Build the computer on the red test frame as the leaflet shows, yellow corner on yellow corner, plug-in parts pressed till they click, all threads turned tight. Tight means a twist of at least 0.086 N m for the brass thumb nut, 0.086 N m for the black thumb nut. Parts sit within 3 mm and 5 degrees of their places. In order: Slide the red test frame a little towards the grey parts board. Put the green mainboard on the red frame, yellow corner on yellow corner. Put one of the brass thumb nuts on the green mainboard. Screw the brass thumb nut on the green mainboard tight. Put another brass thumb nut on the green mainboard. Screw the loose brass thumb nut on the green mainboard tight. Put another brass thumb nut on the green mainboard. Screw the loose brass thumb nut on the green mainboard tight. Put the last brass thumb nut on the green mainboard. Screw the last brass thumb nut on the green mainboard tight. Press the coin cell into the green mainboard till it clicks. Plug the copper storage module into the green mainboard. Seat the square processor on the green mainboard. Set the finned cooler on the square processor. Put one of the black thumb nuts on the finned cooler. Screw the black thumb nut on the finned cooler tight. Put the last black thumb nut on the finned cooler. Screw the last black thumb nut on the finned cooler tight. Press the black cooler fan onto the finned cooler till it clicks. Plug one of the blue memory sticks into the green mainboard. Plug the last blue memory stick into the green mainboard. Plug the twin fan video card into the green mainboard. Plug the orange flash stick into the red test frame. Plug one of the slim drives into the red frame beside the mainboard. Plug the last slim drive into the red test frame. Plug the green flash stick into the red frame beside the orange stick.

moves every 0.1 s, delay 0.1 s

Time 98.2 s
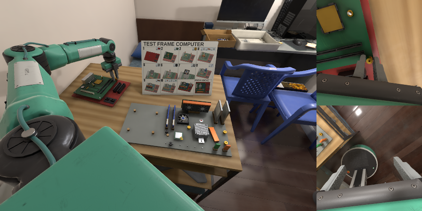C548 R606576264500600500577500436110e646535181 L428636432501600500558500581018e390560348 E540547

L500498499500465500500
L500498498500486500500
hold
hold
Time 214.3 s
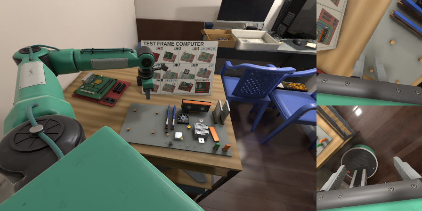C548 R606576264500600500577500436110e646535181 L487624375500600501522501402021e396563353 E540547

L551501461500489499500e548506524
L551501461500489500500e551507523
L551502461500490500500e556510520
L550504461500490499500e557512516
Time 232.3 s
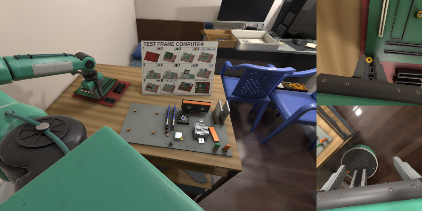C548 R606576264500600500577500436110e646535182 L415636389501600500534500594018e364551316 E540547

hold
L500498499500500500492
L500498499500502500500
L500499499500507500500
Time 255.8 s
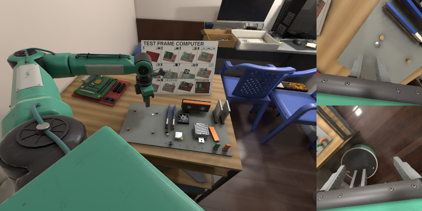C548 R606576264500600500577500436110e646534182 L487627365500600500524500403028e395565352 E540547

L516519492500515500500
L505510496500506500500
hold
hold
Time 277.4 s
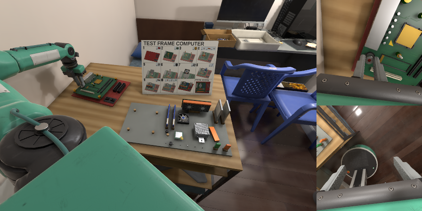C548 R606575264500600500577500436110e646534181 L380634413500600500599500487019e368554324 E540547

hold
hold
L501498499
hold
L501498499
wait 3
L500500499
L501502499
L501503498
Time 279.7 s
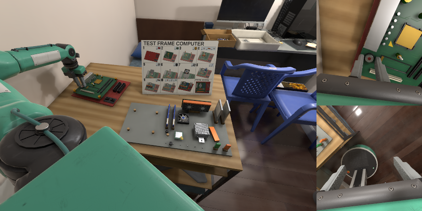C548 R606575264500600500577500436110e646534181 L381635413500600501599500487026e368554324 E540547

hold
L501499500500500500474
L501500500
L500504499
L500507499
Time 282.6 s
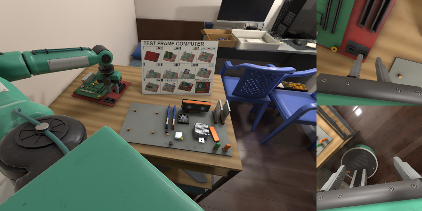C548 R606576264500600500577500436110e646534182 L440627387500600500600500495030e370554327 E540547

L559497472499498499500
L560497472499498499500
L560497472500498500500
L559497472500498500500e538511536
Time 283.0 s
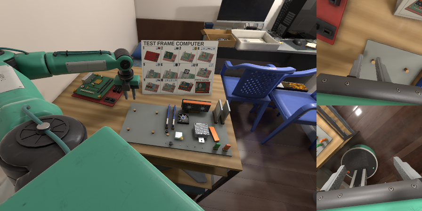C548 R606575264500600500577500436110e646534182 L465626376500600500600500498030e380559339 E540547

L559498472500498500500e543509536
L558498473500498499500e548509534
L558499472500497499500e552512532
L559498472e556512530
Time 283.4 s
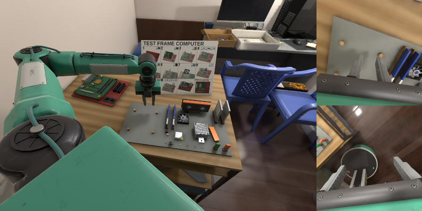C548 R606576264500600500577500436110e646534181 L489625364500600500600500501030e397563353 E540547

L559499472500498500500e561510528
L559499472500498500500
L559499472500498500500
L559499472500498499500
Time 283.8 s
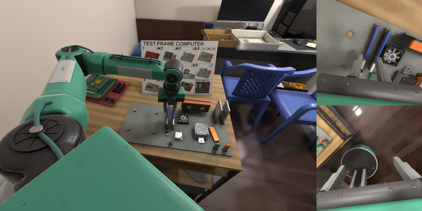C548 R606576264500600500577500436110e646534181 L514626353500600500600500505030e422568365 E540547

L558500473500498499500e568507509
L557501473500498499500e566504505
L558501473500498499500
L555502473500497499500
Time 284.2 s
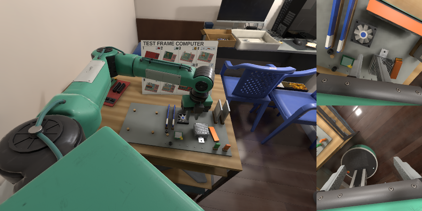C548 R606576264500600500577500436110e645534181 L539626342500600500600500508030e450571369 E540547

L548503477
L537505482500499500500
L522508489
L510510494
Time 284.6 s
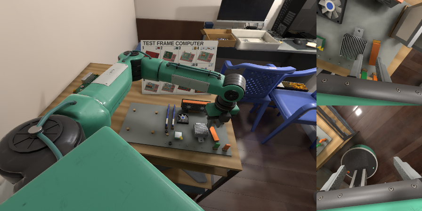C548 R606575264500600500577500436110e645534181 L559627332499600500599501511030e472573367 E540547

L502507498
hold
hold
hold
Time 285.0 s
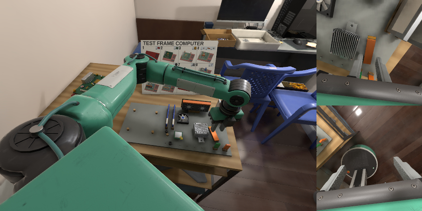C548 R606575264500600500577500436110e645534181 L562630331500600500599500511030e476575366 E540547

hold
L499499500
L498499501
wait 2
L498499500
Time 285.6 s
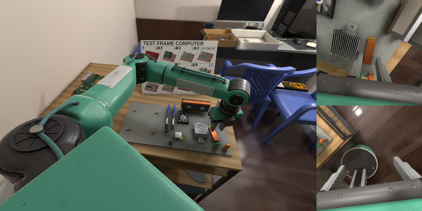C548 R606575264500600500577500436110e645534181 L562630331500600500599500511030e475575366 E540547

hold
hold
L500500496500499499500
L500501493
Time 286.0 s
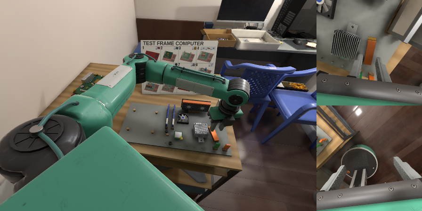C548 R606575264500600500577500436110e645534181 L562630331500600500599500511030e475575366 E540547

L500507494
L499514497e503504498
L499517499
L499516500
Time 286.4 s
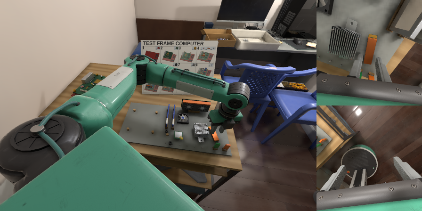C548 R606576264500600500577500436110e645534181 L562634330500600500599500512030e476577366 E540547

L498513500
L499509500
L499505500
L499503499
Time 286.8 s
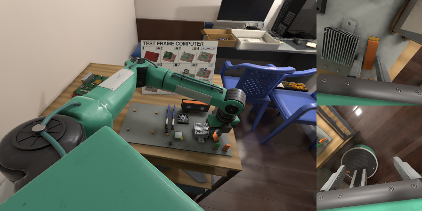C548 R606576264500600500577500436110e645534181 L562639330501600500599500511030e475580365 E540547

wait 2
L499499500
hold
L499499500500500500470
hold
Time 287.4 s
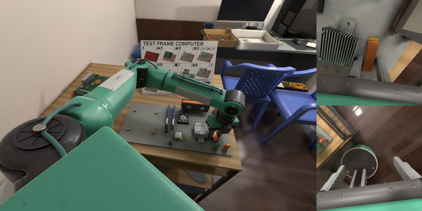C548 R606576264500600500577500436110e645534181 L562640329501600500599499511030e475580365 E540547

hold
hold
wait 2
L499489500
L498478500
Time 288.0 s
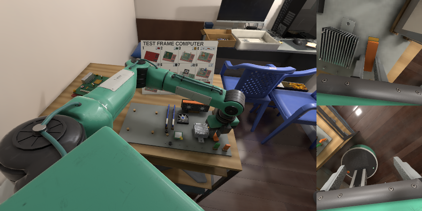C548 R606576264500600500577500436110e645534181 L562640330500600500599500511021e475580365 E540547

L496470501501499500500
L491470503500498500500
L478472510500496500500
L462478518500493500500e462486509
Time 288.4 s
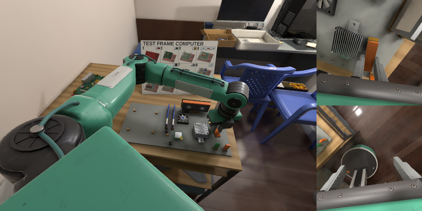C547 R606576264500600500577500436110e645534181 L560630330501600500599499513021e474575366 E540547

L449483525500490500500e446487509
L442487527499488500500e439491505
L440490528500488501500e435494501
L440493528500488501500e435493496
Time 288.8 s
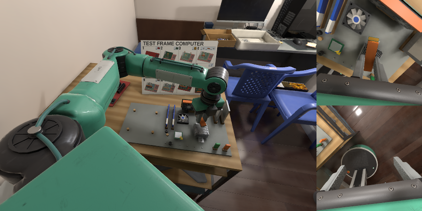C548 R606576264500600500577500436110e645534181 L542622339501600500597499526021e453570370 E540547

L440495529500488501500e434493491
L440496529500488500500e434492486
L440497528500488500500e435490482
L440498527500488500500
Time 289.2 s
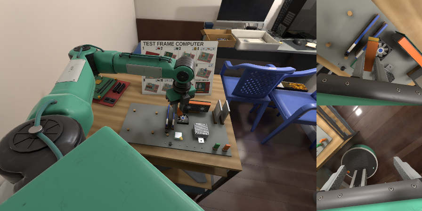C548 R606576264500600500577500436110e645535181 L517620352501600500591499542021e424567366 E540547

L441498528500488501500
L441498528500488501500
L440499528500488501500
L440500528500488500500
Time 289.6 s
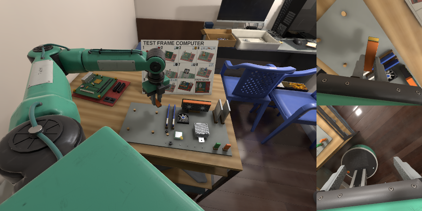C548 R606575264500600500577500436110e646534181 L492619364501600500582500557021e399563355 E540547

L441500528501488500500
L441501528501488500500
L440501528500488501500
L441502528500488501500
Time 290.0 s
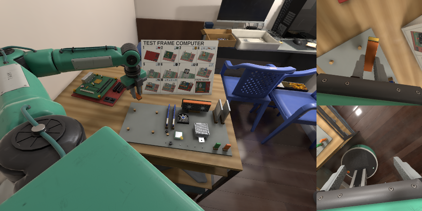C548 R606575264500600500577500436110e646534181 L468620376501600500571499571021e381559340 E540547

L441502528501488500500
L441502528501488500500
L440503527500488501500
L441504527500489501500
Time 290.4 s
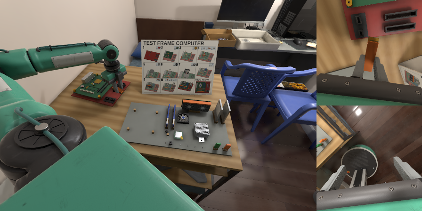C548 R606575264500600500577500436110e646534182 L443621388501600500557499582021e371555328 E540547

L441505527501489500500e491498487
L442505527501488500500e494501491
L444506526501488501500
L449508524500490501500
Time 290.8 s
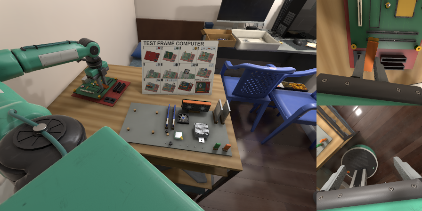C548 R606575264500600500577500436110e646534182 L418624400501600500543499590021e367554322 E540547

L461510518501492501500
L474511512501495501500
L487514505
L496516501500499500500
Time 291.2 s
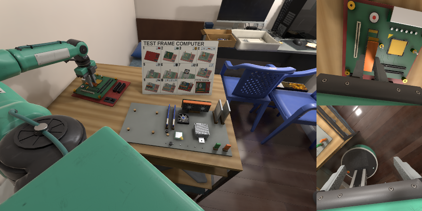C548 R606576264500600500577500436110e646535181 L401629408500600500532500595021e368553322 E540547

L500511499
L501503498
hold
hold
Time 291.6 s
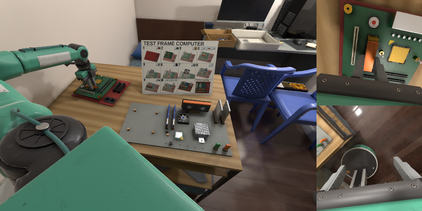C548 R606576264500600500577500436110e646534181 L400633408500600500531500595021e368554323 E540547

hold
hold
L501498499
L502498498
hold
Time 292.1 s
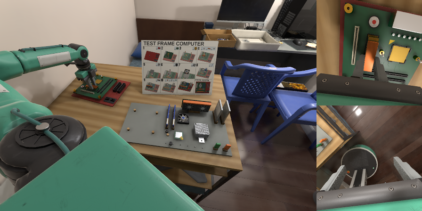C548 R606576264500600500577500436110e646534181 L400633408500600500531500595021e368554324 E540547

hold
hold
L499500499
L498501499500501500500
L498503499
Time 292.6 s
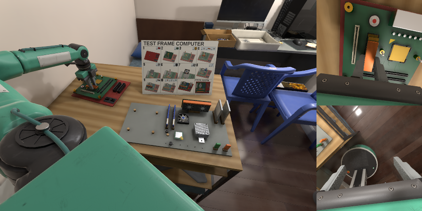C548 R606576264500600500577500436110e646534181 L400634408500600500531500595021e368554324 E540547

L499503498
L500503498
L500503499
L500503499
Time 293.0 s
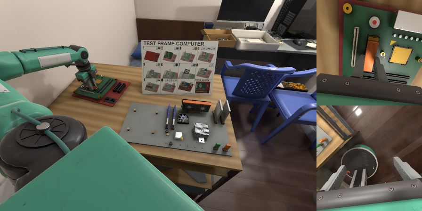C548 R606576264500600500577500436110e646534181 L400635408500600500532500595021e368554324 E540547

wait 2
L500502498
L500504498
L500506498
L500507499500500500500
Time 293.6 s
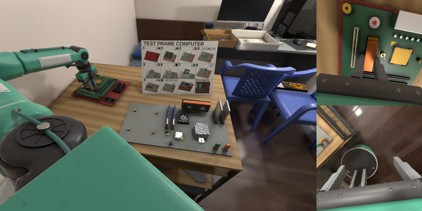C547 R606576264500600500577500436110e646535182 L399636409500600501531499595021e368554324 E540547

L500508499
hold
L500505498
L500502498
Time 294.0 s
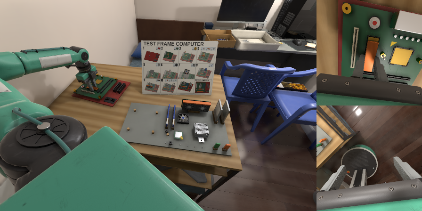C547 R606576264500600500577500436110e646535182 L399636409500600501531499595021e369554325 E540547

L500499498
L500496498
hold
hold
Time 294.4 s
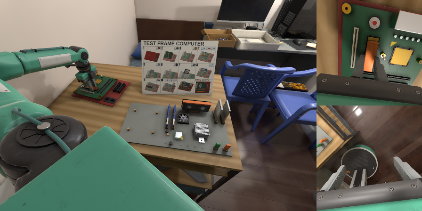C548 R606575264500600500577500436110e646534181 L399636408501600500531500595021e368553324 E540547

hold
L501497499500500500510
L501498499500500500507
hold
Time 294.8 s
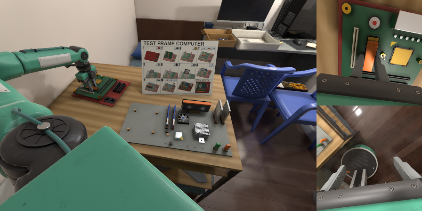C548 R606575264500600500577500436110e646535181 L400636408501600500531500595031e368554324 E540547

hold
hold
hold
hold
L500491498501500500511
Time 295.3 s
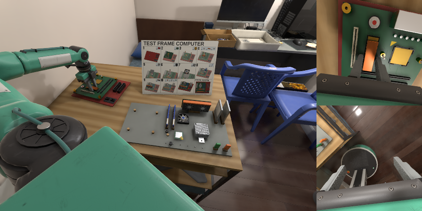C548 R606576264500600500577500436110e646534181 L400636408501600500531500595028e369554324 E540547

L502485497501501500500
L511484491500504500500
L523487485500507500500
L536490477500511500500e497503496
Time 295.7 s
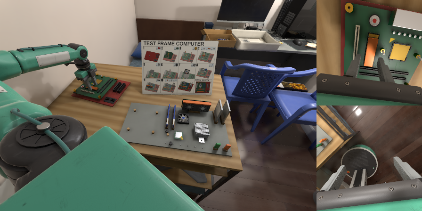C548 R606576264500600500577500436110e646535181 L401632407501600501534499594039e368553322 E540547

L546491470500515500500
L552492466500517500500
L554494464499518500500
L556495465499518500500
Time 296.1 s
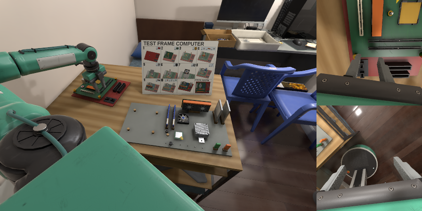C548 R606576264500600500577500436110e646534182 L419628396500600501551499586039e366553321 E540547

L556496465500518500500
L555497464500518500500
L555497464499518499500
L555497464499518499500
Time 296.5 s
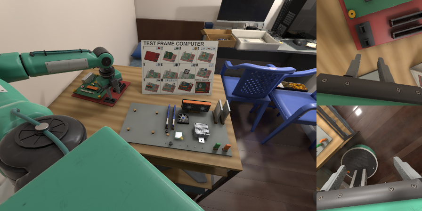C548 R606576264500600500577500436110e646534182 L442627382500600501572499569039e369554325 E540547

L556497464500518500500
L555498464500518500500
L555499465499518500500
L555499465499518500500
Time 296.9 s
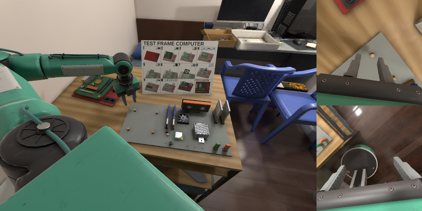C548 R606576264500600500577500436110e646534182 L465626367500600501587500548039e378558337 E540547

L555499465500518500500e543514538
L555500464500518500500e549512538
L554500465500518500500e554513536
L555501464500518500500e561515534
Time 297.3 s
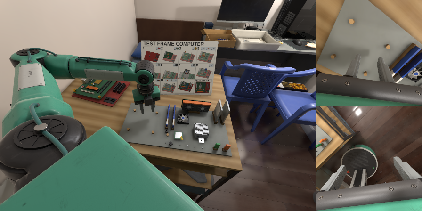C548 R606576264500600500577500436110e646535182 L488627353500600501597500524039e395564352 E540547

L554502465500517499500e564514529
L551503467500517499500e563512524
L546504470499515500500e561512518
L535506477500512500500e549511511
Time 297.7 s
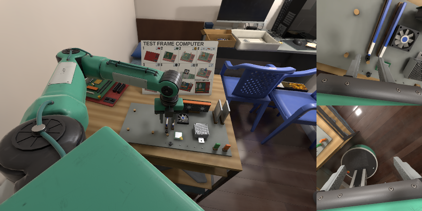C548 R606576264500600500577500436110e645534181 L510628339500600501600500499039e421570364 E540547

L523507483500508500500e533508506
L511504491500504499500
hold
hold
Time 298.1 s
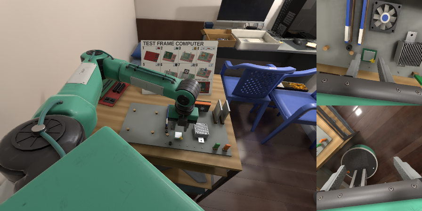C548 R606576264500600500577500436110e645534181 L521630332500600501599500486039e436573368 E540547

hold
hold
hold
L499500500
L498500500
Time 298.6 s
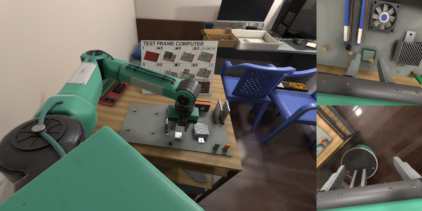C548 R606576264500600500577500436110e645534181 L521630332500600501599500486039e436573368 E540547

L498500500
hold
hold
L499506496
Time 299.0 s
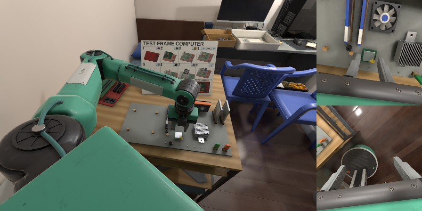C548 R606576264500600500577500436110e645534181 L521630332500600501599500486039e435573368 E540547

L499512492499500500500
L499515493
L499514497
L499511499
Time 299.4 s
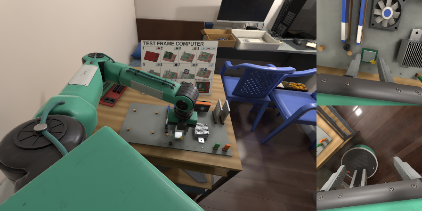C548 R606576264500600500577500436110e645534181 L521635330500600500599500486039e436575367 E540547

L499508499
L499505499
hold
hold
